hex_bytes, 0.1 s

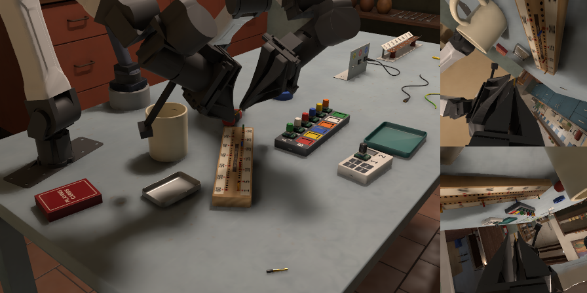R 10 327 746, 72 54 44, -43 -17 89, 16. L 45 314 764, -74 41 -53, 67 44 -59, 3. Camera 441, 0 46 89, 100 0 0

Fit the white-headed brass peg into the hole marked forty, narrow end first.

7E9763798833888828B4A8557F68347218C3798FFF
